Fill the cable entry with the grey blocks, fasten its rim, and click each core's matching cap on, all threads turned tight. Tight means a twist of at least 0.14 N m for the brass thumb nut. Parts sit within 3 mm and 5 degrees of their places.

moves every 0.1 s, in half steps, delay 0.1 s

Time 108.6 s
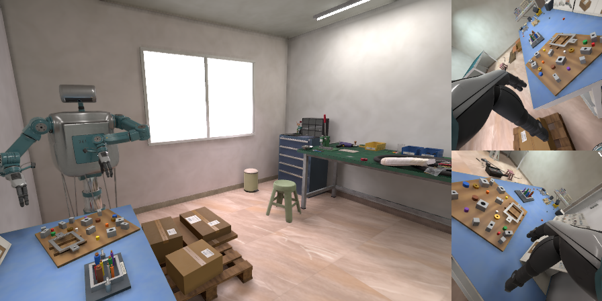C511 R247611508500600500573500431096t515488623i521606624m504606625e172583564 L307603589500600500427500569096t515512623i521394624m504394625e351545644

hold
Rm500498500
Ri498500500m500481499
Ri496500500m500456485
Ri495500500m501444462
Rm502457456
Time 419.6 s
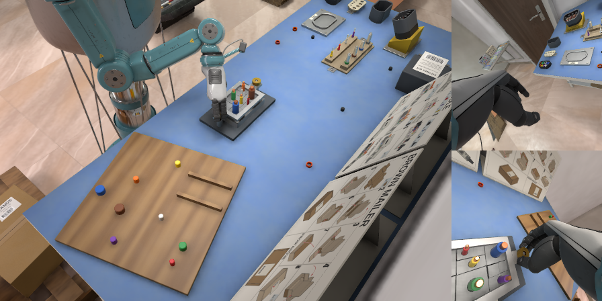C551 R495697442501600500503500400016t514531624i525562625m507563625e425670454 L525652625500600500405500469026t515482624i515425625m507457574e438593654

hold
Rt510529488i497486495m498486494
R500498498500502500500t504510497i499495498m499495498
Rt500499500i500501500m501500500
Rt500499500m501502500
R500500500t501499500i499503500m501502500
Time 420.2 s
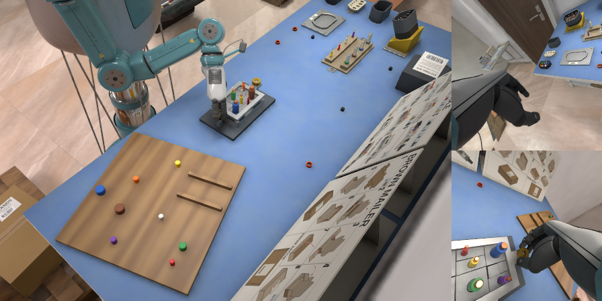C551 R495697441501600500502500400017t514530624i525562625m506563625e425670455 L525652625500600500405500469026t515482624i515425625m507457574e438593654

Rt501499500i500503500m500503500
Rt501495499i500506500m500506500
Rt501493500i499508500m500508500
Rt501495500i499505500m500504500
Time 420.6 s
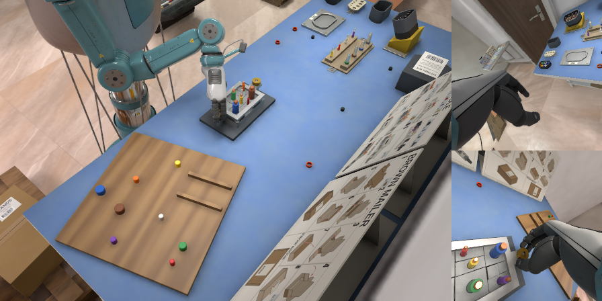C551 R495697441501600500502500400025t514527624i525566625m507567625e425670455 L525652625500600500405500469026t515482624i515425625m507457574e438593654

Rt501498500
Rt500501500
hold
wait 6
R500466500e506500538
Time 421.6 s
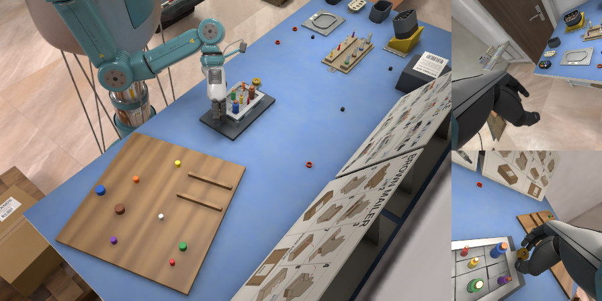C551 R495697441501600500502500400033t515523624i524571625m507571625e425670455 L525652625500600500405500469026t515482624i515425625m507457574e438593654

R500438500e516498567
R498454502e513496551
Ri500500501e505498518
R500500498
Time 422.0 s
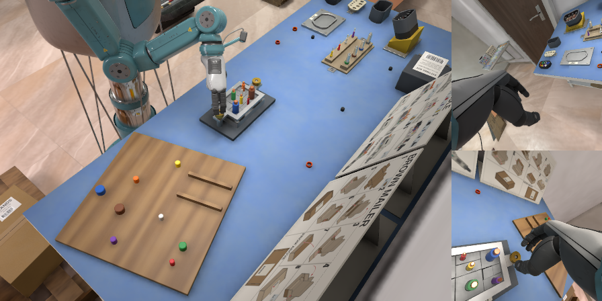C551 R495689442501600500502500400033t515523624i524571625m507571625e427670464 L525652625500600500405500469026t515482624i515425625m507457574e438593654

hold
hold
hold
R500500500500464500500e476508463
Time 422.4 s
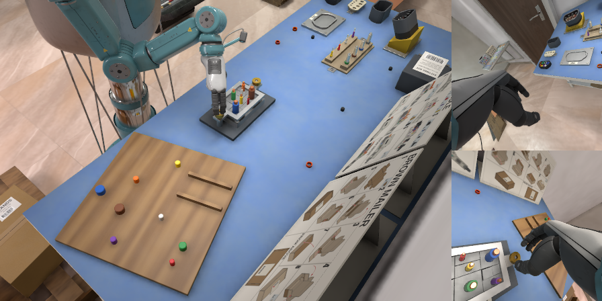C551 R495689441501600500502500400033t515523624i524571626m507571625e427670464 L525652625500600500405500469026t515482624i515425625m507457574e438593654

R500500498500428500500e450512427
R498500498500412500500
R500500500500412500500
R500500502500412500500e443492419
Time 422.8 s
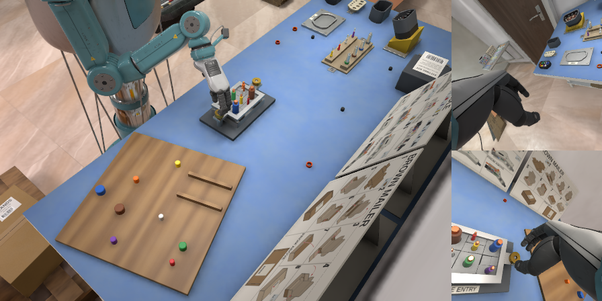C551 R495689441500600500550500413033t515523624i524571626m507571625e419672453 L525652625500600500405500469026t515482624i515425625m507457574e438594654

R500500502500412500500
R500500500500412500500
R500498498502412500500
R500498498502412500500
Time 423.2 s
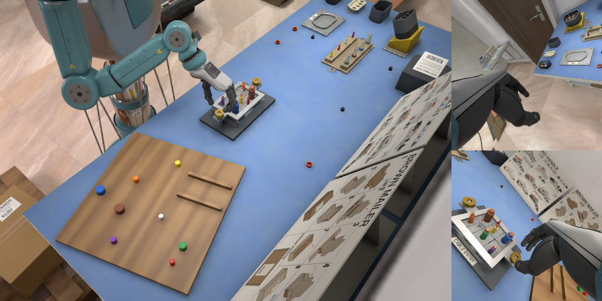C551 R495689442500600499592500461033t515523624i524571626m507571625e408669435 L525652625500600500405500469026t515482624i515425625m507457574e438593654

R500500500502412500500
R500500498500412500500
R502500498502418500500
R502506498502450500500
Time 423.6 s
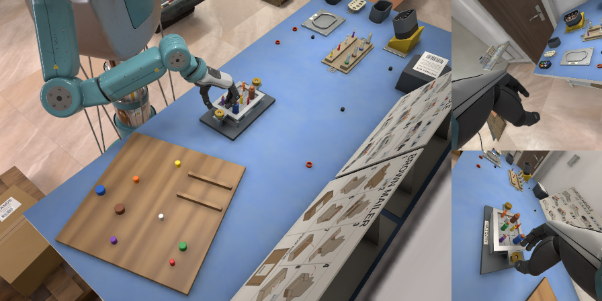C551 R495689442500600499597500525033t515523624i524571626m507571625e404659417 L525652625500600500405500469026t515482624i515425625m507457574e438593654

R502514498502482500500
R500520500
R502520500
R502522498
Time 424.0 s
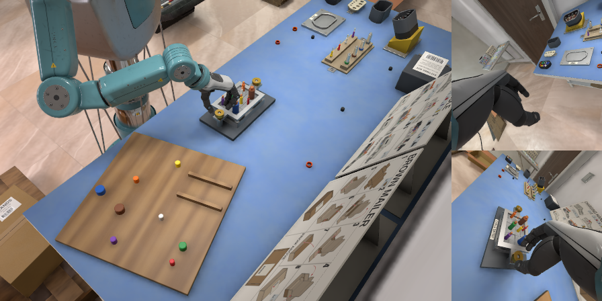C551 R495692441500600500592500539033t515523624i524571626m507571625e405655412 L525652625500600500405500469026t515482624i515425625m507457574e438594654

R500520498
R500520498
R500518498
R502510500
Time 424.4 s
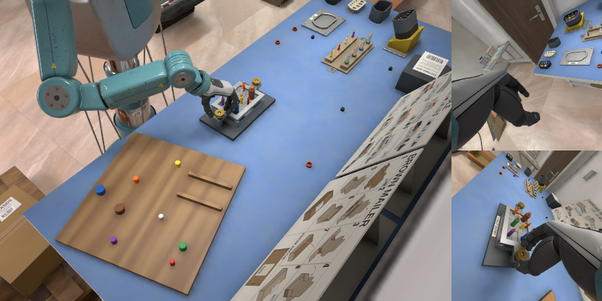C551 R495696441500600500592500539033t515523624i524571626m507571625e404656413 L525652625500600500405500469026t515482624i515425625m507457574e438594654

R500504500
hold
R500500500
hold
hold
